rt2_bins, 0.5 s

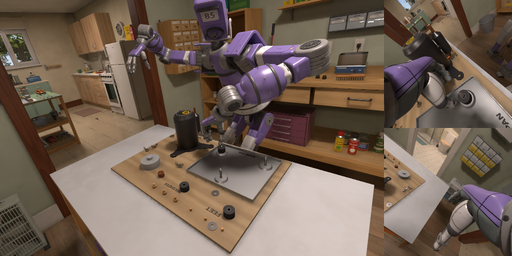R 458 -239 353, 0 0 -100, 91 42 0, 96, tips 15 -12 123, 21 106 124, 4 106 125, -13 107 122. L 348 300 73, 0 0 -100, -23 97 0, 45, tips 15 -17 124, 24 -77 126, 6 -77 125, -10 -40 66. Base. Camera 725 910 454, -39 -83 -40, -88 47 -13

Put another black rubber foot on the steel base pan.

0 128 128 128 128 128 128 0 128 128 128 128 128 128 128 128 128 128 128 128 193 154 130 127 128 187 135 128 128 128 128 128 128 128 128 128 128 128 128 128 128 128
